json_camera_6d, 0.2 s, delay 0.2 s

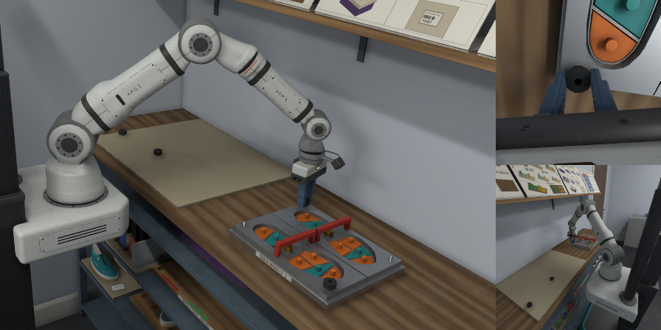R 159 97 1551, -9 91 42, -61 28 -74, 27. Base. Camera 763, 9 -91 -41
{"arm": {"position": [0.159, 0.097, 1.551], "rotation": [0.790, 0.316, -0.525, -0.607, 0.284, -0.742], "gripper": 0.027}, "base": [0.000, 0.000, 0.000]}

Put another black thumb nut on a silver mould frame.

{"arm": {"position": [0.159, 0.099, 1.550], "rotation": [-0.086, 0.404, -0.911, -0.992, -0.117, 0.042], "gripper": 0.000}, "base": [0.000, 0.000, 0.000]}
